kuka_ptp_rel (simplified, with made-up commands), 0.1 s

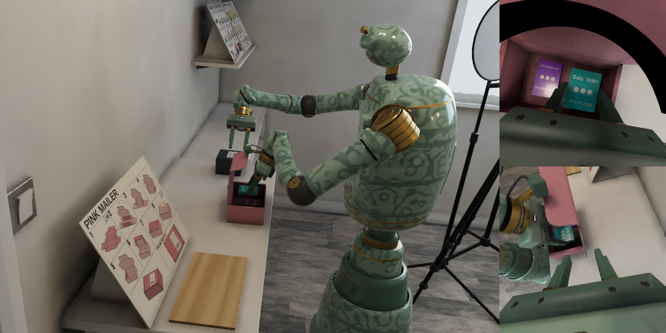R joints 72 31 -57 76 124 -96 -30, 566 -108 990, -2 61 -79, 100 8 4, 44. L joints 52 6 -66 94 63 -124 116, 491 0 872, 41 5 -91, 13 -99 0, 54. Torso joints 336. Base. Camera 269 1468 1551, 14 -92 -37, -98 -18 7

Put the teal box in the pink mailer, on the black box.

L: PTP_REL {A1 -0.42, A2 0.11, A3 -0.61, A4 -1.05, A5 -1.53, A6 2.17, A7 -1.00}
L: GRIP(48.1)
